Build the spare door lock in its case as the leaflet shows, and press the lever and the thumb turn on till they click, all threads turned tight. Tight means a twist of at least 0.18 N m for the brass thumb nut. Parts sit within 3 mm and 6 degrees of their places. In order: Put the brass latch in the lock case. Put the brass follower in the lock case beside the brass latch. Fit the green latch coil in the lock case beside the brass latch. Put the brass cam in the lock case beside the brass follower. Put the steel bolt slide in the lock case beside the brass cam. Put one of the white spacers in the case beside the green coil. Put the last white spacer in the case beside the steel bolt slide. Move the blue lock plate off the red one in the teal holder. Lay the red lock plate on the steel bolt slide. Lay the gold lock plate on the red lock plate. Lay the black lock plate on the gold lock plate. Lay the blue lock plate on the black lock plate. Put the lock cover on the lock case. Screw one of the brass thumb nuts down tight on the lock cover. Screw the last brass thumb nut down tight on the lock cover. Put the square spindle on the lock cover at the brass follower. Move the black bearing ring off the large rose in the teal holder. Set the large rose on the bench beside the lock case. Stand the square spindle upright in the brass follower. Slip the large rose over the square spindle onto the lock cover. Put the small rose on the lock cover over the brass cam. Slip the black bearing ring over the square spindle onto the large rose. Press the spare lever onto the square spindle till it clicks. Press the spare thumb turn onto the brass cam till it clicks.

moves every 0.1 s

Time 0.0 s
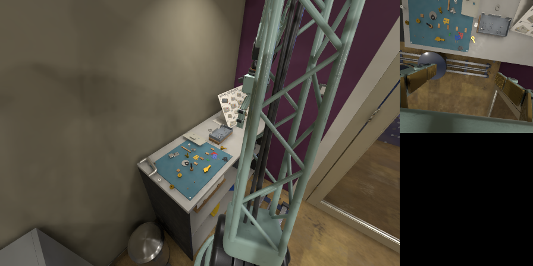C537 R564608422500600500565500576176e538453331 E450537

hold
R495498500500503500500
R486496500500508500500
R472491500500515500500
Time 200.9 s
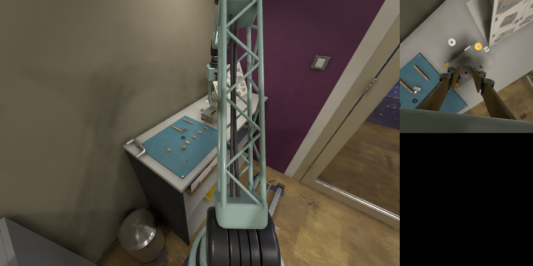C539 R527626490501600501599499512045e523483386 E447539

R499499507
R500501505
R500500502
hold
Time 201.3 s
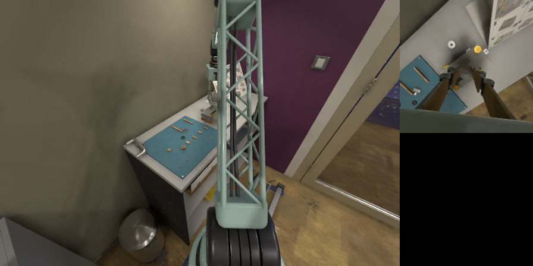C539 R526626492500600502599499512045e523484387 E447539

hold
hold
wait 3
R500492500
R501484498
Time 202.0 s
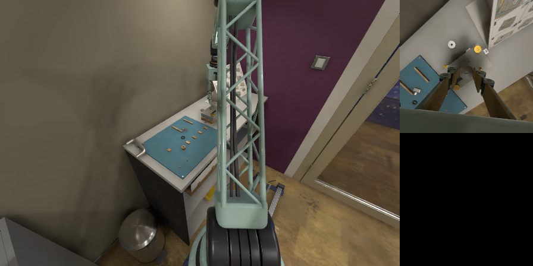C539 R526626492500600502599499512045e523484387 E447539

R507481491
R515486483
R524498473
R530512465
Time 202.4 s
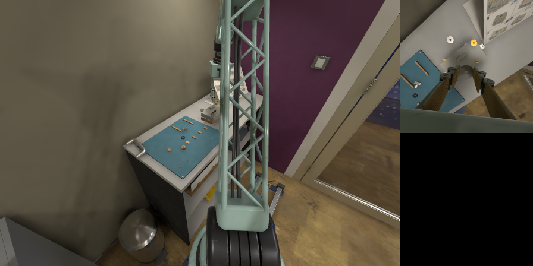C539 R532620485500600503599499512045e526478380 E447539

R530530464
R526541468
R518547479499500499500
R510544488
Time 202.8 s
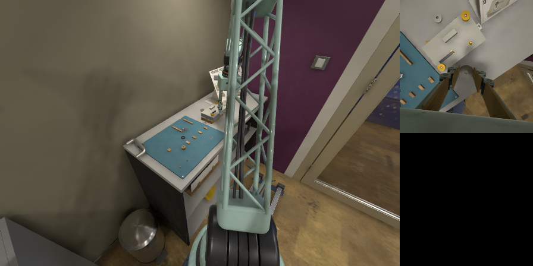C539 R543636472499600503599500512045e532477378 E447539

R503534495
R501520499
R500509499
R500506500
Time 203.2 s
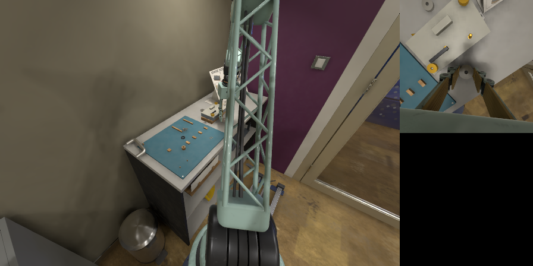C539 R544647470500600502599499512045e533481383 E447539

hold
hold
hold
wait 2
R499502500
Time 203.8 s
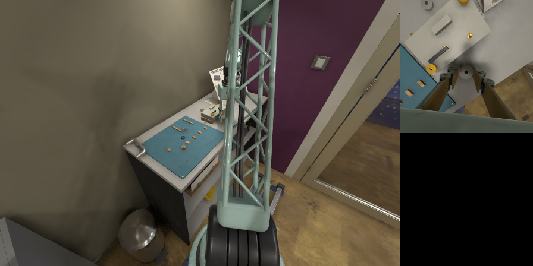C539 R544648470500600502599499512045e533482383 E447539

R499505500
R500506501
R500505501501500500500
R500504500
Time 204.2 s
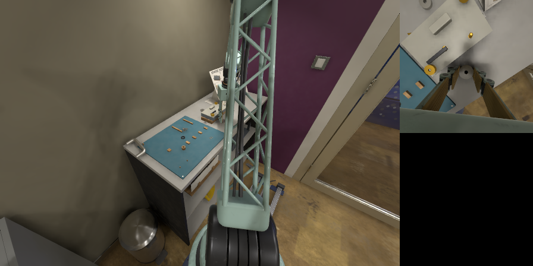C539 R544650470500600503599499512045e533483385 E447539

R500503500
R500501500
hold
hold
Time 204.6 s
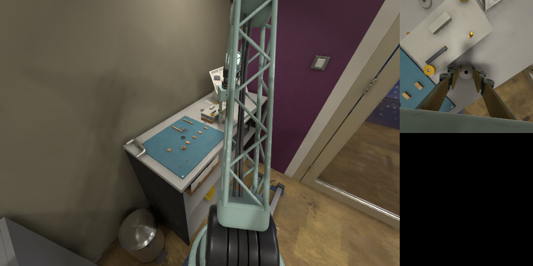C539 R544651470500600503599499512045e533483385 E447539

R500500500500500500510
R500500500500500500509
hold
R500498500
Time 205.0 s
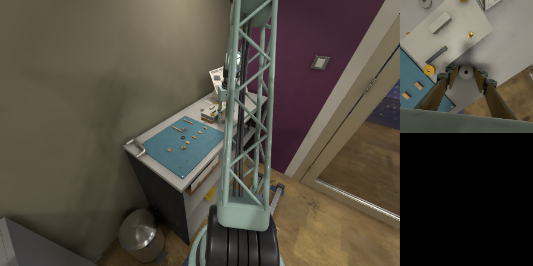C539 R544651470500600503599499512054e533483385 E447539

R500491500
R499482500501501500500
R498470499505505500500
R496461497511510501500
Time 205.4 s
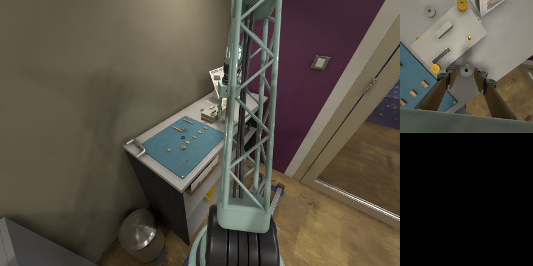C539 R543641470501600509600499506054e532478379 E447539

R491458495515514501500
R487461494517515500500
R485471494514513499500
R486479493511510498500
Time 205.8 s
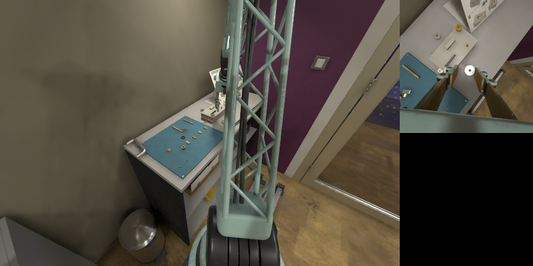C539 R539627468505596529599499487054e527464360 E447539

R486485495510509498500
R486487495508508499500
R488491496506506499500
R490495497505505499500
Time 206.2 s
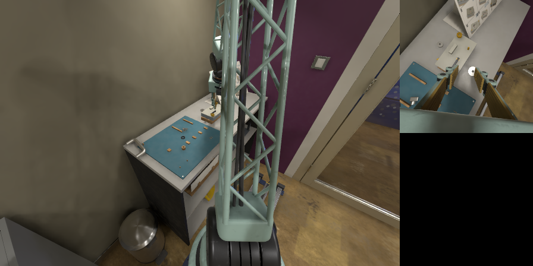C539 R532621466512591541597499475054e521459351 E447539

R490495497505505499500
R490496497504505499500
R490497497504505498500
R491496496505504498500
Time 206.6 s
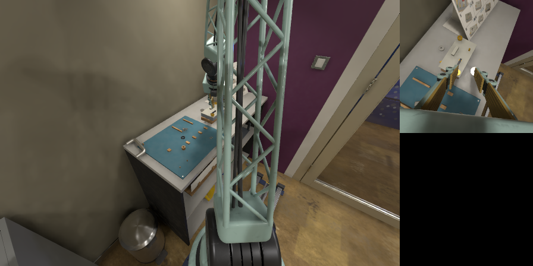C539 R528619464517587546595499468054e517457348 E447539

R490496497505504499500
R489498497505505499500
R488500497505505498500
R488500497505505497500
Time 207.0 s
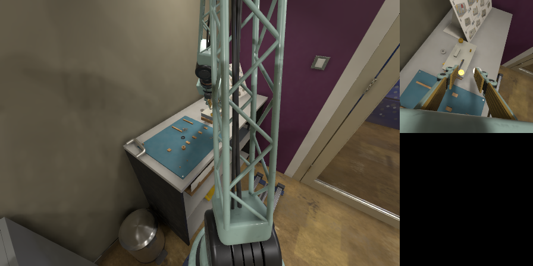C539 R523618463522583551592499461054e513456346 E447539

R488500498505505498500
R488500499505505498500
R488500498505506498500
R485506500507507497500
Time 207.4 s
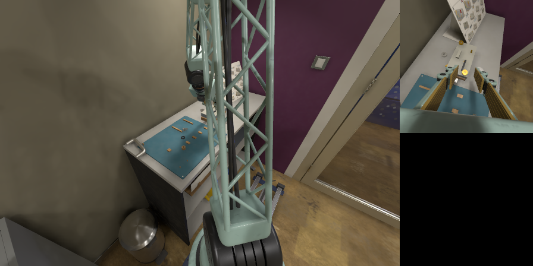C539 R518618462530578556589500453054e507457346 E447539

R483512503509509495500
R487519509510510494500
R497522514510511493500
R504520515508508494500
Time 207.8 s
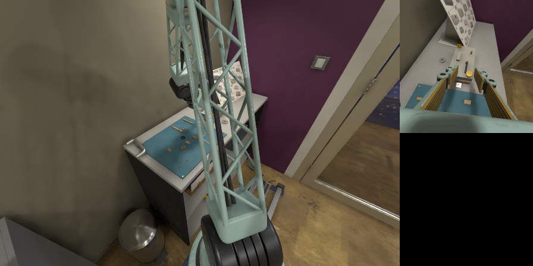C539 R514626467544567560581500441054e495465359 E447539

R506515512505504497500
R506507506502502499500
R504504504
R502502502
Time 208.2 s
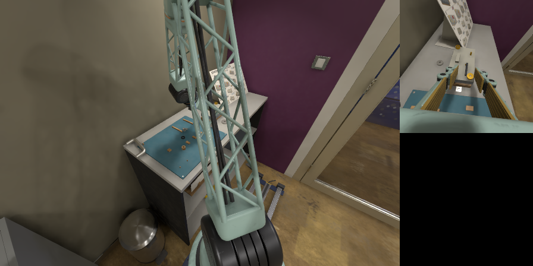C539 R516629469547564561579500439054e492471366 E447539

hold
hold
hold
hold
R504505505500501500464
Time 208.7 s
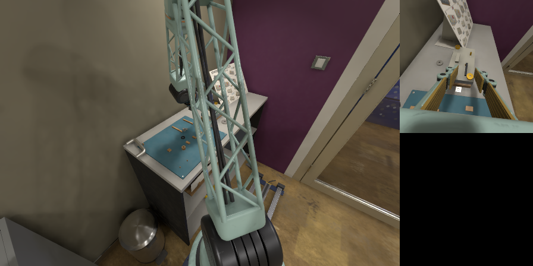C539 R516630470547564561579500439054e492471366 E447539

R507510510
R509514513
R509512511
R507511510
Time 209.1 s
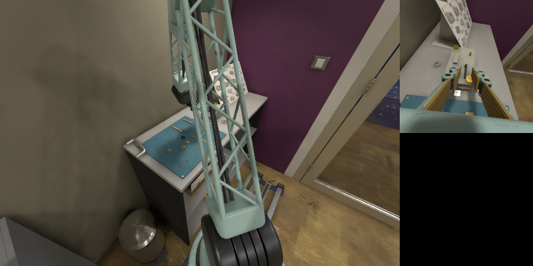C539 R519633473548564560578499438035e493474372 E447539

R505512509
R502507505
R502505502
hold
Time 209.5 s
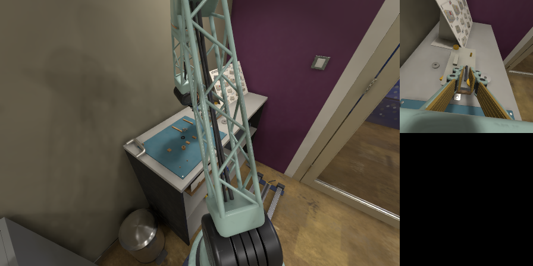C539 R521636476548564560578499438018e494476375 E447539

hold
hold
R500502499500500500482
hold
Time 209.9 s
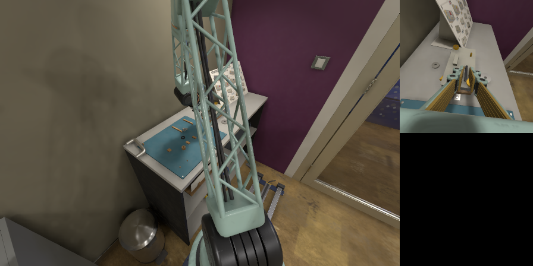C539 R522636476548564560578499438015e494476375 E447539

hold
hold
hold
hold
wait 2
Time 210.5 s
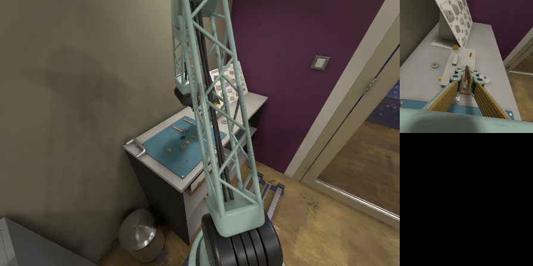C539 R522636476548564560578499438006e494476375 E447539

R499492500
R500483500499500500500
R502483500495500503500
R502490501492500506500
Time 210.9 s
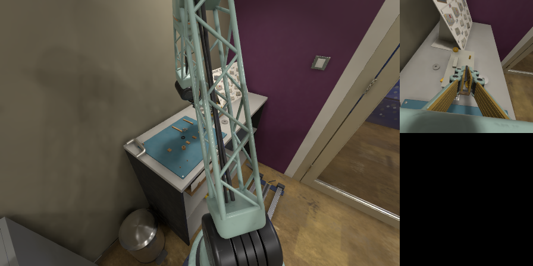C539 R522631476547568557578498438006e496473371 E447539

R502494502490500508500
R501494502490500509500
R501495503490500509500
R502496503490500508500
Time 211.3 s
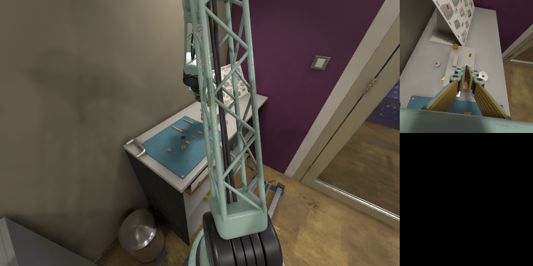C539 R523629477538580546578499438006e503469366 E447539

R502496503491500507500
R502498503492500507500
R503499503492500507500
R503499503492500507500
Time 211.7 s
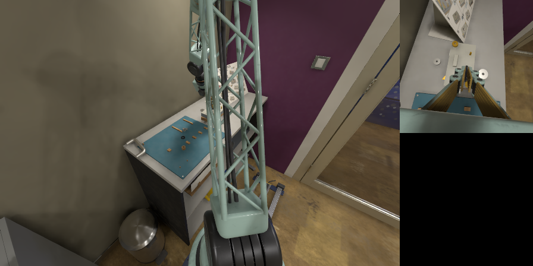C539 R524628478530589535578499438006e508468366 E447539

R502498503491500507500
R502498503490500508500
R503499504489500509500
R503500505488500510500
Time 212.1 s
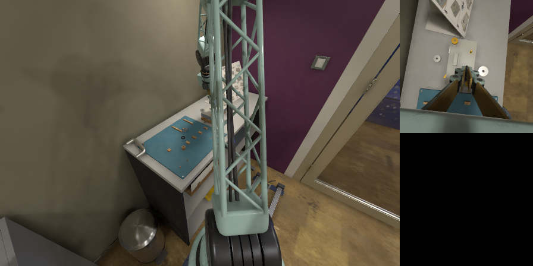C539 R525627480519596521578498438006e513470370 E447539

R503500504487500511500
R504500505486500511500
R505499506483500514500
R505501508479500517500
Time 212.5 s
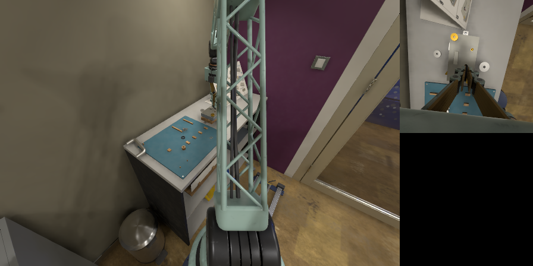C539 R527626483501600498578499438006e521478381 E447539

R506502508478500518500
R506503507480500517500
R506503506481500515500
R505503506482501514500
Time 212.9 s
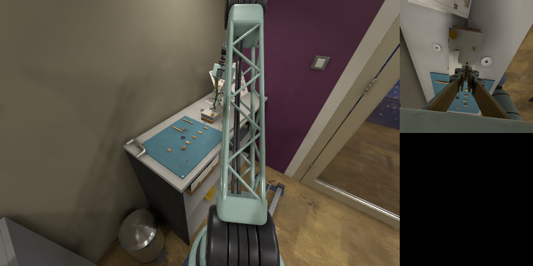C539 R528626486480594474579500439006e533499401 E447539

R505505505482501514500
R505506504483500514500
R504508503486500511500
R503509500489501507500
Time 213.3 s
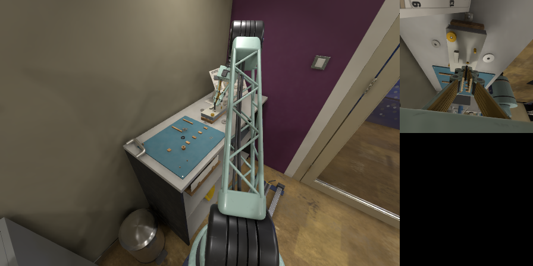C539 R530628488462580453579501438006e542523416 E447539

R501508498494501504500
R501507498
R501505498
hold
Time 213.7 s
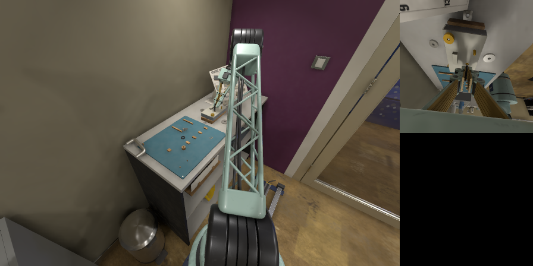C539 R530631488460577450578501438006e545529419 E447539

R500500500
hold
hold
hold
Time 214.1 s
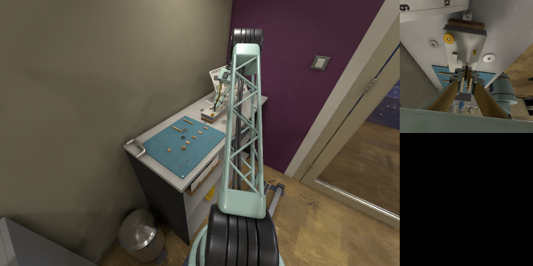C539 R530630488460577450578500438006e544529419 E447539

R501502502
R502503503
R502503502
R501501501500501501500
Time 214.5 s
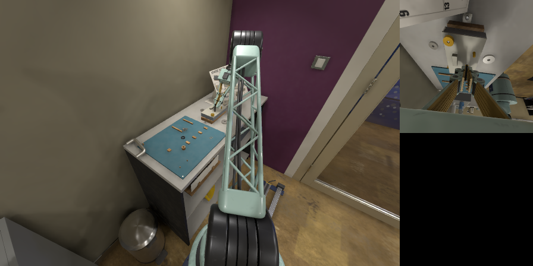C539 R531631489460577450578500438006e545531420 E447539

hold
hold
R500500500
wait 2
R500501500
hold
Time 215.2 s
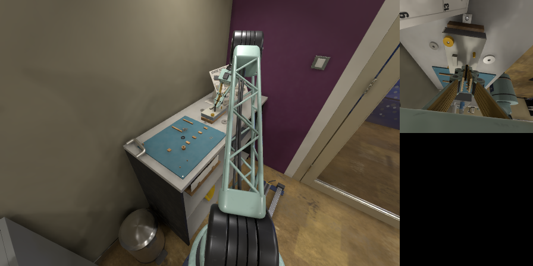C539 R531632489459577451578501437006e545531420 E447539

R500503500
R500505500
R500506500
R500506500
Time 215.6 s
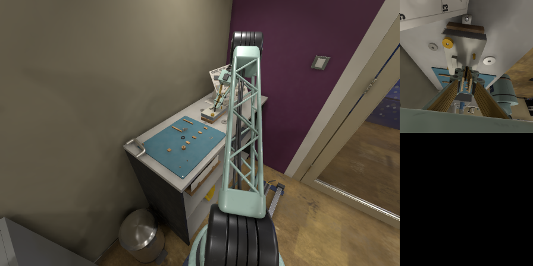C539 R531633489459577451578501437006e545532420 E447539

R500506500
R500506500
R500505500
hold
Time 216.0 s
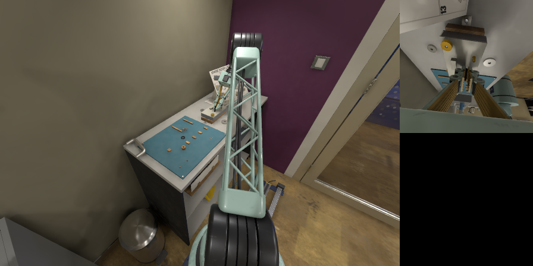C539 R531636489459577451578501437006e545533421 E447539

hold
hold
R500500500500500500511
hold
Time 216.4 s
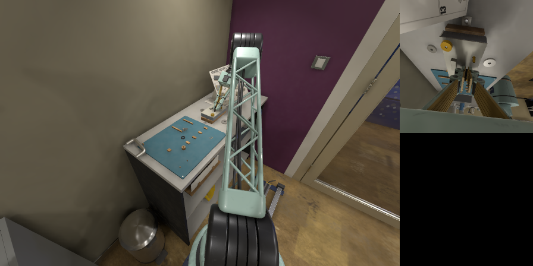C539 R531636489459577451578501437006e545533421 E447539

hold
hold
hold
hold
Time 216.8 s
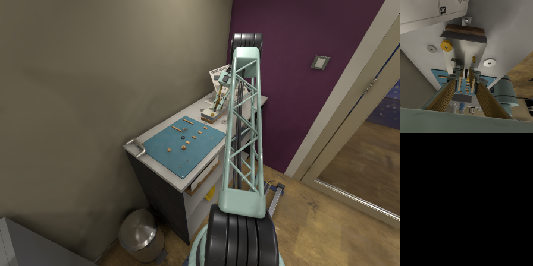C539 R531636489459577451578501437018e545533421 E447539

hold
hold
hold
hold
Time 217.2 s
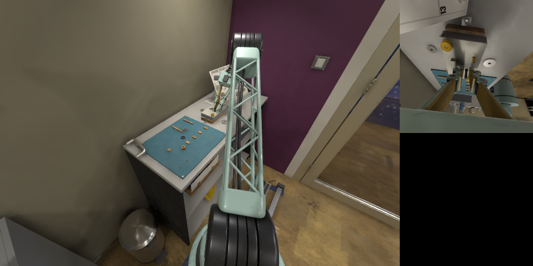C539 R531636489459577451578501437018e545533421 E447539

hold
hold
hold
R504493504500500500540
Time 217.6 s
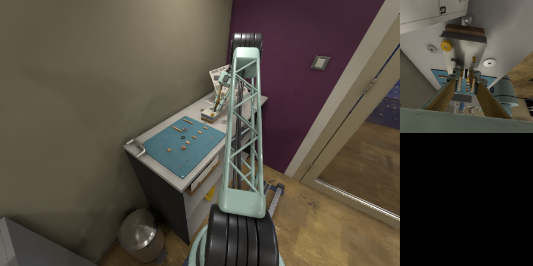C539 R531636489459577451578501437018e545533421 E447539

R508486509500501499540
R512481509503506497540
R514481505505511496536
R516483496507514494500
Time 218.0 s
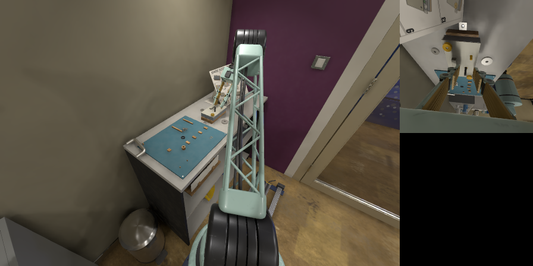C539 R536629492458580457572500431052e548528418 E447539

R516491489508516492500
R515493482509518490500
R515496481509519488500
R515499479508520487500
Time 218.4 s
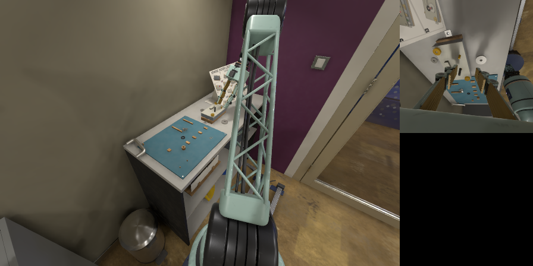C539 R541627486459588474555500416060e550503401 E447539

R514502479507520486500
R513505478505520485500
R512508479504520484500
R511512480503520484500
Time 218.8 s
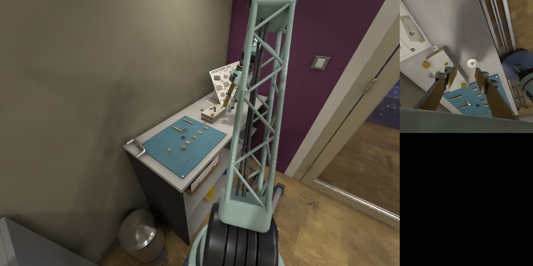C539 R548629476474596495522501402060e546484384 E447539

R510516482502521484500
R508520486500520484500
R505521490499517486500
R502519496498512489500
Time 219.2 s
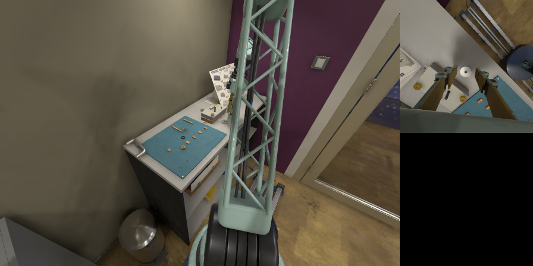C539 R551636469492600501495501400060e539478378 E447539

R502517499499507493500
R500513500499503497500
R500507500
R500504501
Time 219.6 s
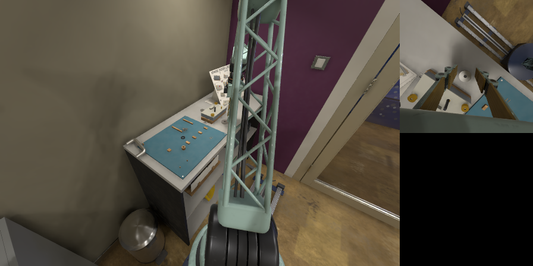C539 R552643469499600500485500401060e537480381 E447539

hold
hold
hold
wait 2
R493502500500500500497
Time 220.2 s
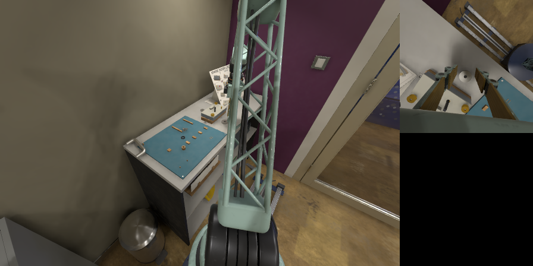C539 R552643469500600500486500401060e537481382 E447539

R487505501
R484507502
R487507502
R491509501
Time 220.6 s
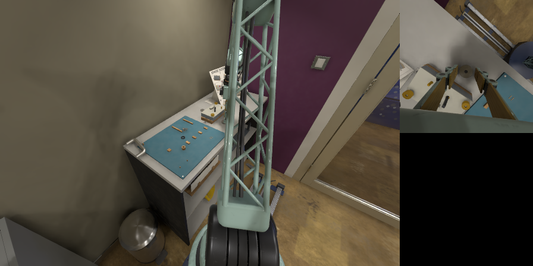C539 R546646469500600500486500401057e534482383 E447539

R496511501
R499510500
R500507500
R500504500
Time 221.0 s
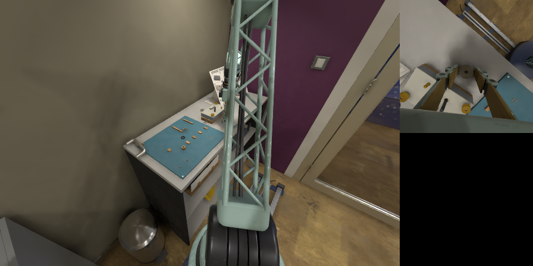C539 R545650470500600500486500401057e534484386 E447539

R500503500
hold
hold
hold
R500500500500500499482
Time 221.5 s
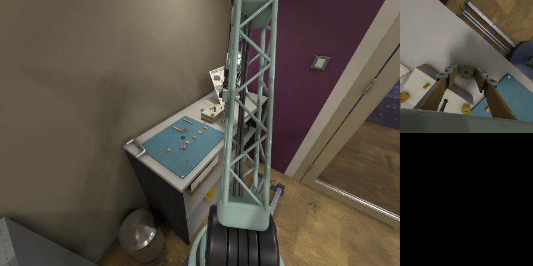C539 R545651470500600500486500401057e534484386 E447539

hold
R500500500500500500500
hold
hold
